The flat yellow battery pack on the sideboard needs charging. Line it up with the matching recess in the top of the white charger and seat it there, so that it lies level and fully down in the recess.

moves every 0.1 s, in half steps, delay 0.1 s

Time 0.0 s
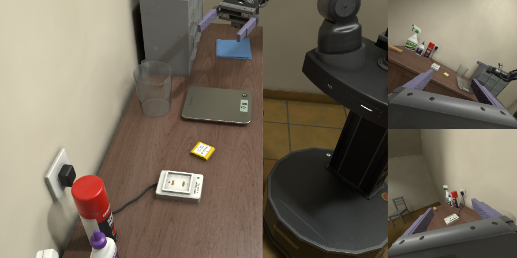C543 R516621479449507414414503551110e601551554 L617639402402507520517470594110e730576426

hold
R502504499502498499500
R507518489505494493500
R516544473510488484500
R528572458518482474500
R538598452526476465500
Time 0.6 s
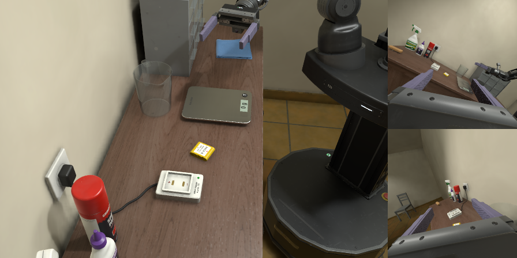C543 R520631473459519411410510544110e597552554 L617640402402507520517470594110e730576426

R544616452534474460500
R544628460541476462500
R538632470548482467500
R522626479550488476500e435528482
R499612480548494488500e430534483 L501498502
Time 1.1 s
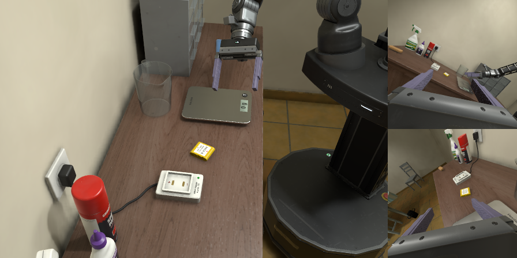C543 R530666463489562422409525533110e579558549 L617640402402507520517470594110e730576426

R474592475541500499500e434536478
R456566461532506510500e439538471
R443540449518512519500e445538473
R438516437505514522500
R442498429497514521500e458538475
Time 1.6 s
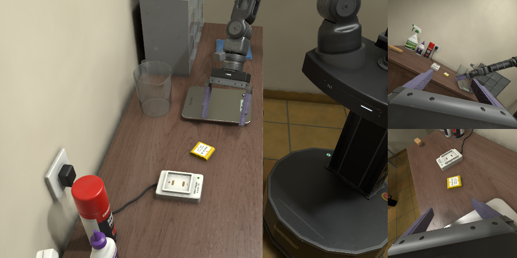C543 R517682450477577440410507543110e562569542 L617639402402507520517470594110e730576427

R449484431491514521500e466532479
R461474439486512517500e474526485
R474478457488508510500
R488486476492504506500
hold
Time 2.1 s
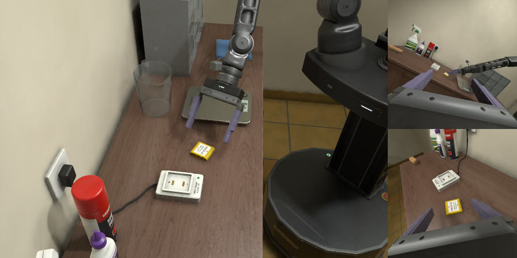C543 R508678436463567436414500551110e556575538 L617640402402507520517470594110e730576426

R501498502
hold
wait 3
R503498503
hold
hold
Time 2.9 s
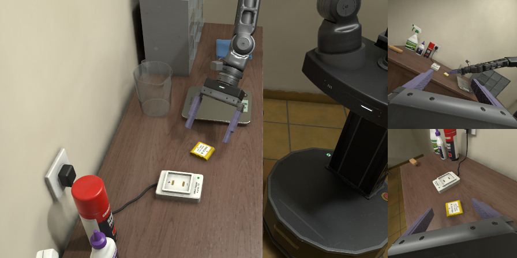C543 R508677436462567436414500551110e556575538 L617639402402507520518470594110e730576426

hold
R496506493500500500461
R490516482
R488524479
R489528481
R492526488
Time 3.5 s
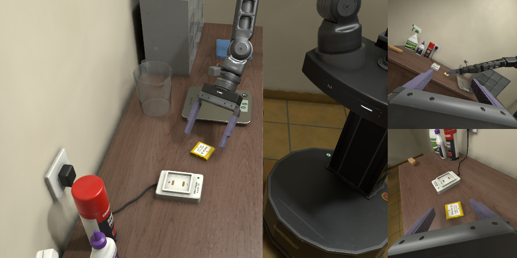C543 R506682432462567436414500551092e552580534 L617640402402507520517470594110e730576427

R495522494
R497516497
R500510500
R501504502
hold
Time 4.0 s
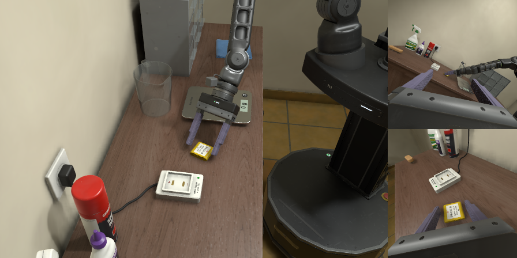C543 R504687430462567436414500551071e549584533 L617640402402507520517470594110e730576426

hold
R501498502498500501478
hold
R501498502500500500500
hold
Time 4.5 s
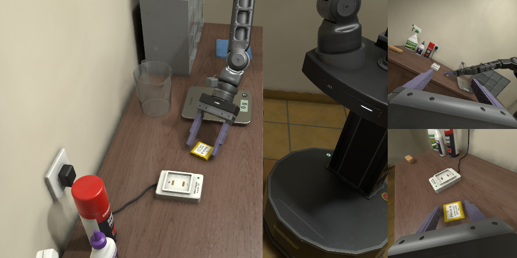C543 R504687430462567436414500551060e549584533 L617640402402507520518470594110e730576426

hold
hold
hold
R501498502500500500492
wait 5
R501490502500508500490
R500482500500516500500
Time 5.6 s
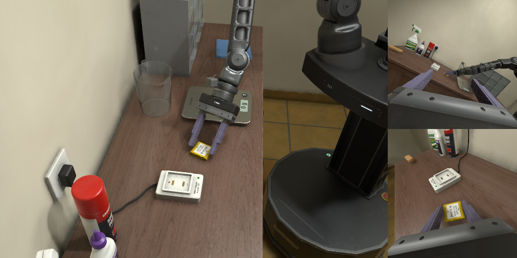C543 R504686430460567438416500554056e550583533 L616640402402507520517470594110e730576426

R498480501500526500500
R498480504500534500500
R500482506500536500500
R498488504500536500500
R500494503501536502500
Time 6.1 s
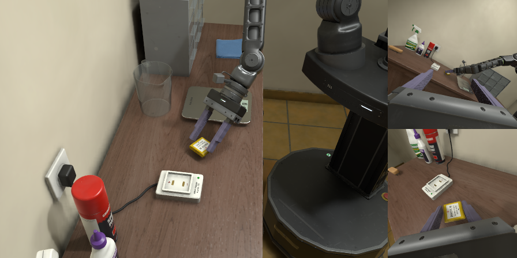C543 R504682430442567453437500578056e553578524 L617640402402507520517470594110e730576426

R500498503501536502500
R498498504500536500500
R498498504500536500500
R501496504500536500500
R501498504498536501500
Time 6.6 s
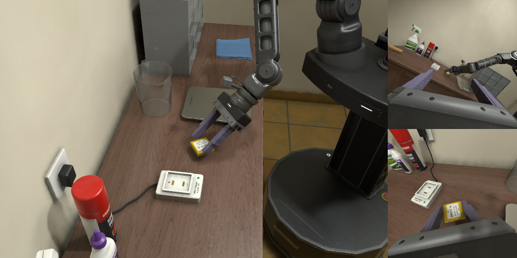C543 R503682431431567474465500594056e554581513 L617640402402507520517470594110e730576427

R501498504498536501500
R500498503500536500500
R501496504500536500500
R501498504500536500500
R501504504500536500500e516522447
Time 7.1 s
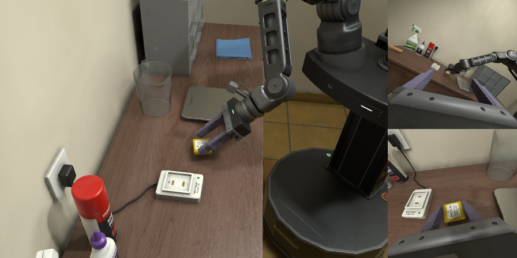C543 R503682432426567499499500600056e555587501 L617640402402507520517470594110e730576427

R501510504500534500500e522520442
R501514504501530502500e523520447
R502516506500526503500e521520453
R501514504498516501500e517512470
R500510503e510504484
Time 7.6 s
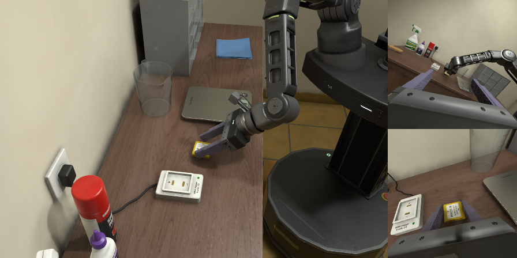C543 R504686432428567519525500597056e561591488 L617640402402507520517470594110e730576427

Re505500493
R501498502500500500500
hold
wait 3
R500498503
R497498503
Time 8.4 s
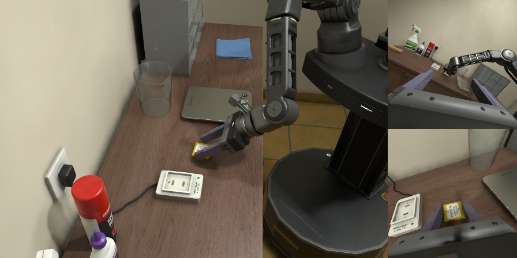C543 R504687432428567519525500597056e562591487 L617640402402507520518470594110e730576427

hold
R500498503
hold
hold
R500498503500500500511
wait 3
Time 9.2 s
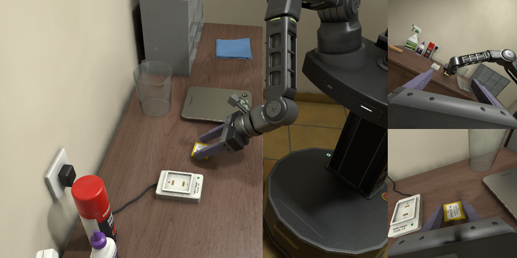C543 R503687432428567519525500597063e562591488 L617640402402507520518470594110e730576427

hold
hold
R501498502500496500517
R500494500498486501500e506478508
R499492498498476501500
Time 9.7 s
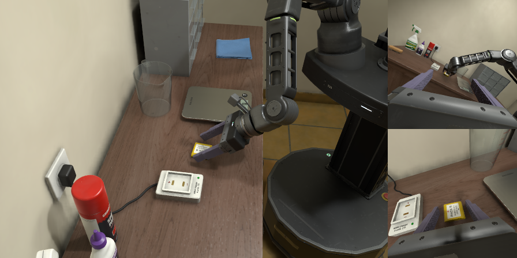C543 R503686432427566515521500598084e562589488 L617640402402507520518470594110e730576427

R502490496498468501500
R500488497498464501500
R499486496497464503500
R500488497497464503500
R502490499498464501500
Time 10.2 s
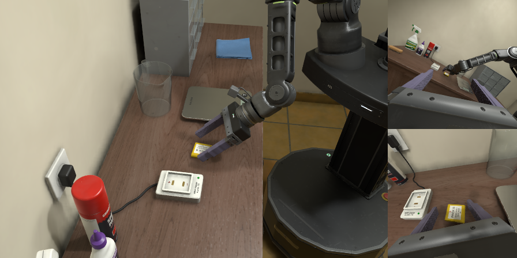C543 R503683431425565489488502599084e562580498 L617640402402507521518470594110e730576426

R500490500498464501500
R500488500497462503500
R501490502497462503500
R503490503498464501500
R503492503498464501500
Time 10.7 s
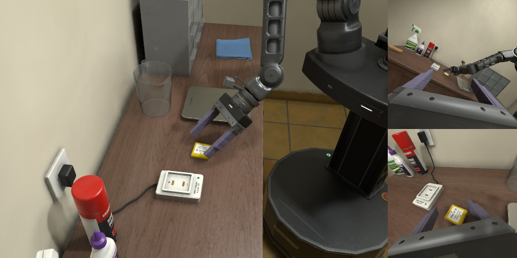C543 R503681430432563463454502589084e560574510 L617640402402507521518470594110e730576426

R503492503497464503500
R504494505497462503500
R504494505500462503500
R504496507498464501500
R502496506497464503500
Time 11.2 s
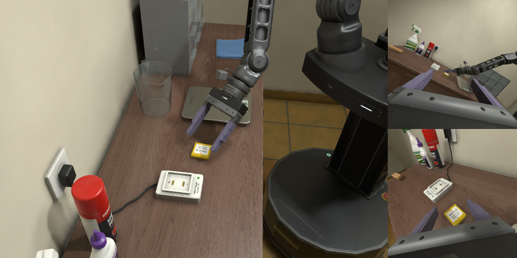C543 R504680431448561441426502567084e557574525 L617640402402507521518470594110e730576426

R505498506497462503500
R505500506497462503500
R505502506497462503500
R505502506497462503500
R505502506498466501500
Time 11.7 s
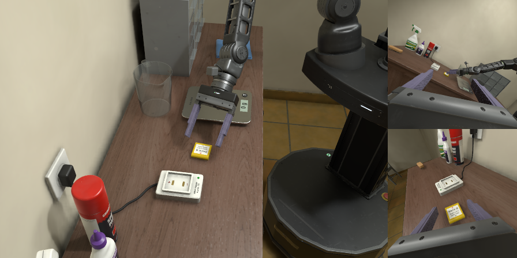C543 R505680433471559425407501537084e549586544 L617639402402507521518470594110e730576427

R504500505498476501500
R501500502497486503500
hold
R501498502499498498500
R503498500
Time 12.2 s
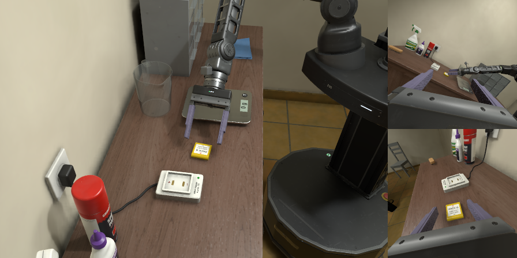C543 R506681433480559422403500525084e547595552 L617640402402507520518470594110e730576427

hold
R499504496500500500480
R497512487
R497518484
R498520488
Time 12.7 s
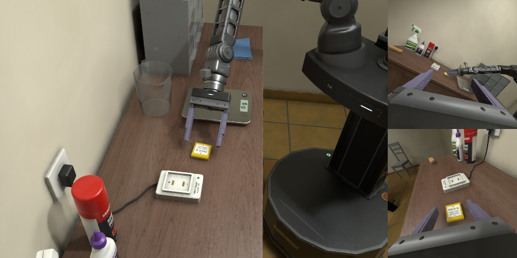C543 R505683431480559422403500525072e545597550 L617639402402507520517470594110e730576427

R498518494
R500512497
hold
R500500503
R500500503501500502477
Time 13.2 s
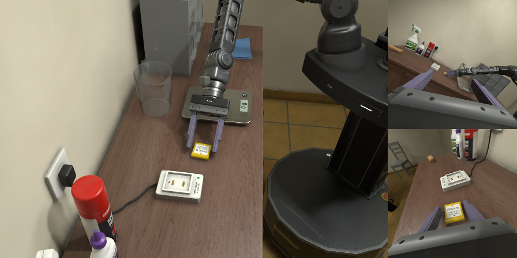C543 R505687430480559422403500525064e544599549 L617640402402507520517470594110e730576427

hold
hold
hold
hold
hold
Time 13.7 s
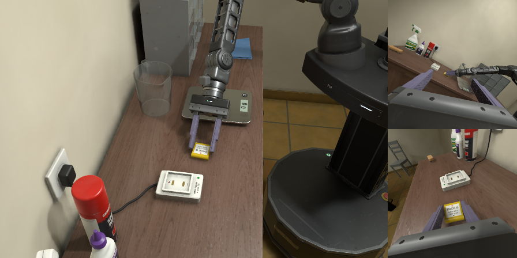C543 R504687430480559422403500525049e544599548 L617639402402507520517470594110e730576427

hold
hold
hold
R503498500
hold
R503498500
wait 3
R500490500499506498500
R499482498499514498500
R497474497500522500500
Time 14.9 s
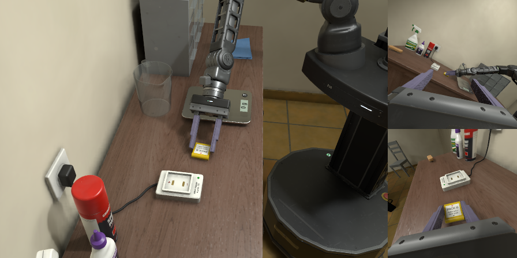C543 R505686430478559422404501528049e545595546 L616639402402507520517470594110e730576427

R492466494501528502500
R487462490501534502500
R484462485500536500500
R482466479500538500500
R481472474501538502500e549454406
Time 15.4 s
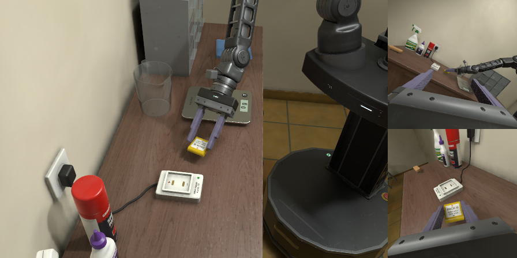C543 R502677426456559432416501555049e555576526 L617640402402507520517470594110e730576427

R480476473501538502500e547468407
R480478470501538502500
R483484470500536500500
R484488469500536500500
R483492467500538500500
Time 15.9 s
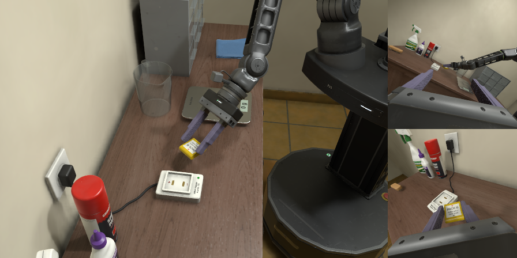C543 R496672418435559451440501580049e566572503 L617640402402507520517470594110e730576427

R483494467501538502500
R483496467501536502500
R483500467500536500500
R486502468500536500500
R487504469500536500500
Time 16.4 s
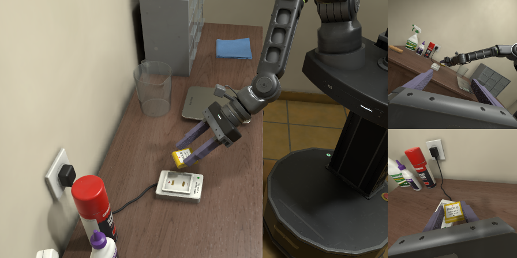C543 R491671408422559478472500596049e571583484 L617640402402507520517470594110e730576427

R487508472498536501500
R487512472498534501500
R488514476498532501500
R491514484498530501500
R494510490498522501500
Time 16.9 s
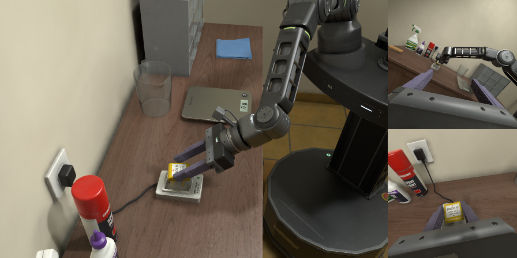C543 R488675401420560505505499600049e574608469 L617640402402507520517470594110e730576427

R496506495498512501500
R497500500498506501500
hold
R500496503
hold
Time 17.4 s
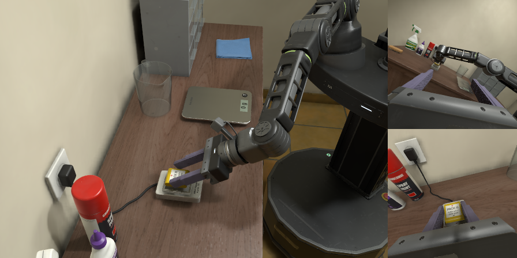C543 R487677400421560512515500599049e576617466 L617640402402507520518470594110e730576427

hold
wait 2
R503500503
R503504503
R501506504500498503500
R502508506
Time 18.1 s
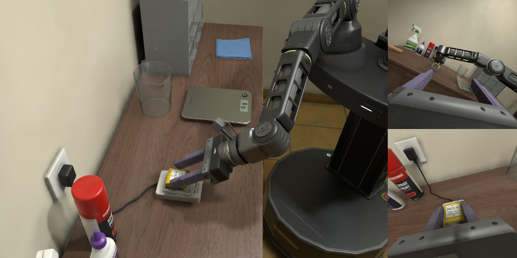C543 R487678400420559512514500599049e575616467 L617640402402507520518470594110e730576427

R501506504
R500506503
R500510503500500497500
R503510503
R501514504
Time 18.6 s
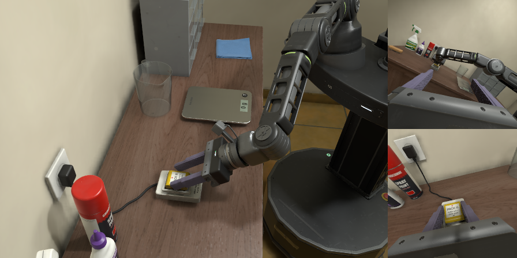C543 R487680400420559511514500599049e575617467 L617640402402507520518470594110e730576427

R501516504500500497500
R501518504
R500522503499500496500
R500522503
R500526503
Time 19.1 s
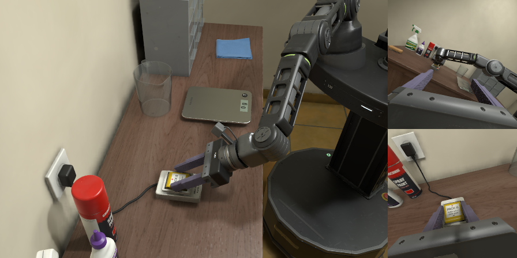C543 R487681400420559511514500599049e575619466 L617639402402507520518470594110e730576427

R500530503
R500536503
R500540503
R500546503
R497502500500500497500
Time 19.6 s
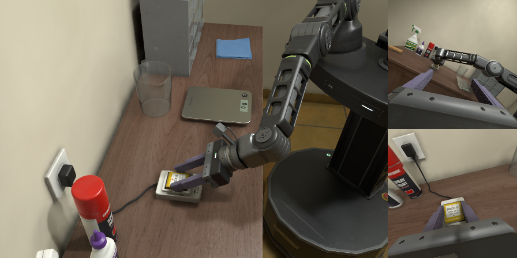C543 R487682400419558511514500599049e576620466 L617639402402507520518470594110e730576426

R498502501
hold
hold
hold
hold
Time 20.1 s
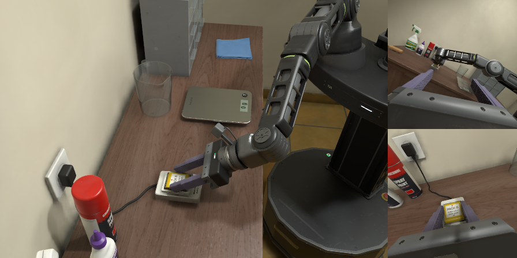C543 R487682400420559511514500599049e576619466 L617640402402507520518470594110e730576427

R500498503500500500500
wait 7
R500498503500500500513
hold
hold
hold
hold
hold
R503498503500500500540
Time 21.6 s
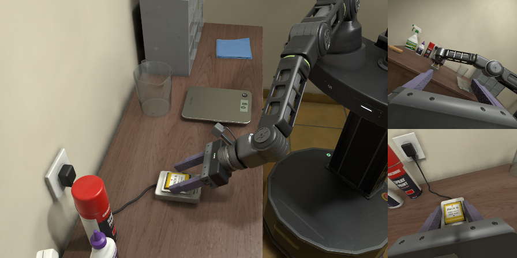C543 R487681400420559511514500599062e576619466 L617640402402507520518470594110e730576427

R505490503500500497540
R507478505499500496539
R517460504
R530444501
R540438498
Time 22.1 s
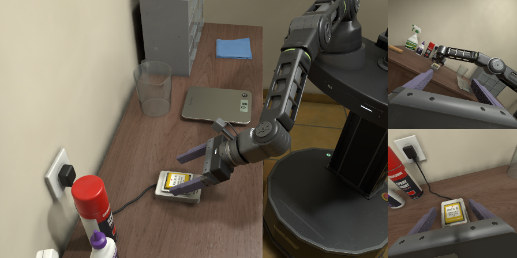C543 R491674399421560511513500599107e575610468 L617640402402507521518470594110e730576427

R544438497
R540446498
R530460498
R517476501
hold
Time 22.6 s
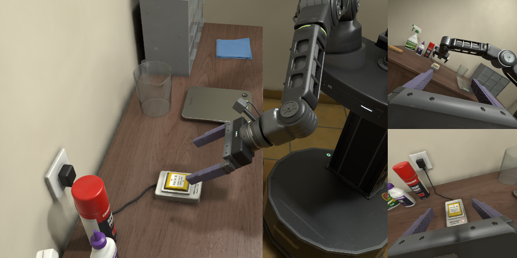C543 R499662398421560511513500599110e579599469 L617640402402507520518470594110e730576427

hold
R500498503
hold
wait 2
R498498504
hold
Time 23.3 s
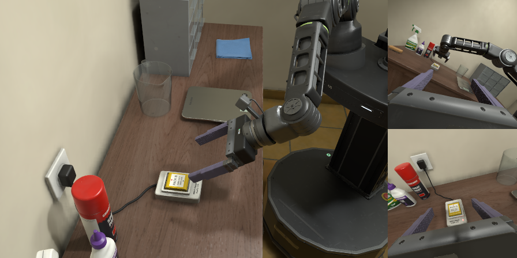C543 R500661398421560511514500599110e579599469 L617640402402507520518470594110e730576427

hold
hold
hold
hold
hold
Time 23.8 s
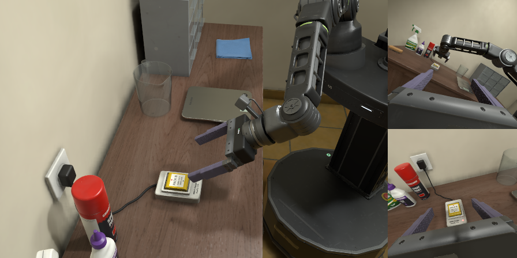C543 R500661398421560511514500599110e578599469 L617640402402507520518470594110e730576427

hold
hold
hold
hold
hold
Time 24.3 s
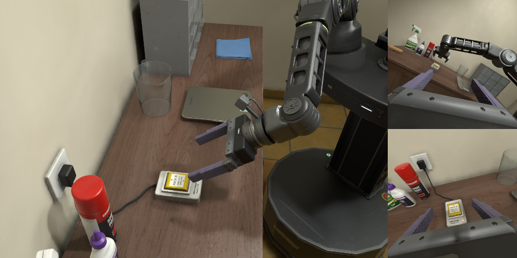C543 R500661398421560511514500599110e578599469 L617640402402507520518470594110e730576427

done
